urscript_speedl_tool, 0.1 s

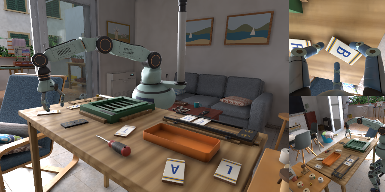R -493 282 977, 16 99 6, -89 17 -42, 75, tips 0 -45 146, 40 23 147, -39 23 146. Base. Camera 319, 1 21 98, 100 -3 0

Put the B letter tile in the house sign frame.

speedl(in_tool([-0.006, 0.011, 0.070, 0.00, 0.00, 0.00]), a=5)
rq_move(132)
set_thumb([0.000, 0.050, -0.041])
set_index([-0.040, -0.019, -0.039])
set_middle([0.040, -0.029, -0.041])
set_base([0.000, 0.000, 0.00])
